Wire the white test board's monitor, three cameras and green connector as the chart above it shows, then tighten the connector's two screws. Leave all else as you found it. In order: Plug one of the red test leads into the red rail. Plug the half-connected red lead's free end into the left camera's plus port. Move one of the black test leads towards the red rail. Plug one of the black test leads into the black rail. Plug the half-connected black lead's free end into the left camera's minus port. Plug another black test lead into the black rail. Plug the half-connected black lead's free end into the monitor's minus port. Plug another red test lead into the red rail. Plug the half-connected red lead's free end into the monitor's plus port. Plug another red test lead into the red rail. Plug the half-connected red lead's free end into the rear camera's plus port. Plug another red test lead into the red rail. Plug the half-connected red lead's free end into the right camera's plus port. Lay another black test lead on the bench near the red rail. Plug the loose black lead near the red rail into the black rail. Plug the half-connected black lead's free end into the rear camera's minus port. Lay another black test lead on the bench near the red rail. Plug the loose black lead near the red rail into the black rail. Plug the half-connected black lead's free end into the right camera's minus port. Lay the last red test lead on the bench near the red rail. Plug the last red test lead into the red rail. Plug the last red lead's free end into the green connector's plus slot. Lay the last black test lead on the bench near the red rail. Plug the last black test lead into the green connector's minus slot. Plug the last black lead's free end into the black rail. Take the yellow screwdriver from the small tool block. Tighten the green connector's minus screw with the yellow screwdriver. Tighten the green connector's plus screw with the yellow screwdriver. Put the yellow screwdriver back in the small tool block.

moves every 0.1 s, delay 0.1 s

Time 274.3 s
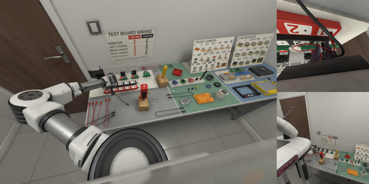C552 R434652389456575550425500434019e418569289 E489552

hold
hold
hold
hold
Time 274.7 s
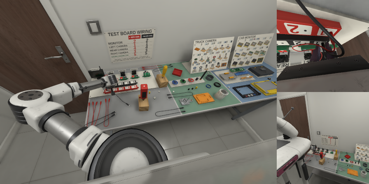C552 R434652389456575550425500434019e418569289 E489552

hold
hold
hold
R504491495e500491498
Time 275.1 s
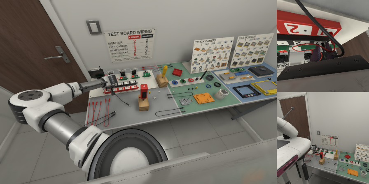C552 R434652389456575550425500434019e418569289 E489552

R508480490e499484494
R510466488e499475490
R511457489500500500503e501469489
R510452490498499498500e503467489
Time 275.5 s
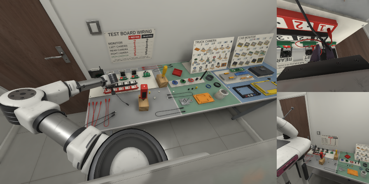C552 R437644385456575550425500434019e418563287 E489552

R510454490494499495500
R514469486488498489500e499491491
R521487482482497484500e497505497
R524496479480496481500
